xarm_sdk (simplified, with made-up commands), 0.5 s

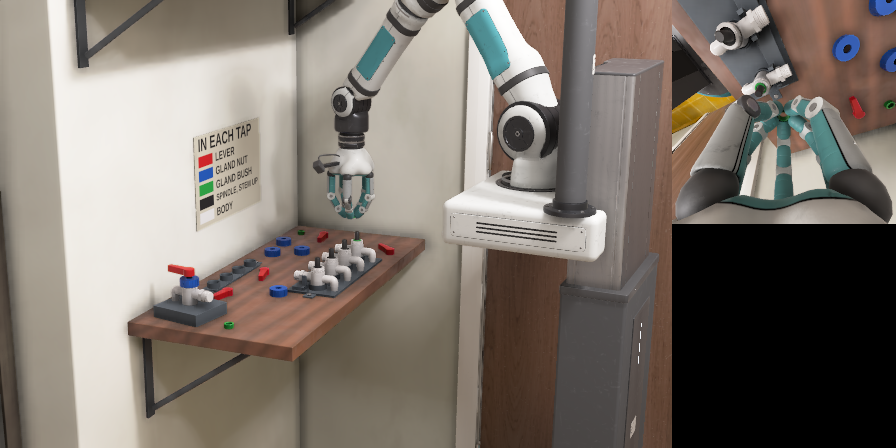R 521 -134 110, 0 -1 -100, 26 -97 1, 12, tips 0 -16 146, 14 -5 146, 8 11 146, -8 11 147, -14 -4 147. Base. Camera -485 1873 666, 45 -86 -25, -89 -46 0
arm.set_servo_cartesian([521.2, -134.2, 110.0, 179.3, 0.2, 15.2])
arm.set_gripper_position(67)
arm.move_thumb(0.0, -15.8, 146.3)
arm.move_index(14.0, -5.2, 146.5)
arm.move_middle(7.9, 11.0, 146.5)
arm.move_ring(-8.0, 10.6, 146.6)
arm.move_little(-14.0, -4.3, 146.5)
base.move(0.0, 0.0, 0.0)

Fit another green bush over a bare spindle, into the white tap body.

arm.set_servo_cartesian([491.2, -44.4, 101.5, 179.7, 0.3, 15.2])
arm.set_gripper_position(3)
arm.move_thumb(0.0, -7.5, 142.1)
arm.move_index(1.8, -0.9, 139.2)
arm.move_middle(1.9, 1.0, 139.5)
arm.move_ring(-0.7, 0.5, 139.5)
arm.move_little(-2.0, -1.8, 139.5)
base.move(-0.1, 0.1, 0.0)
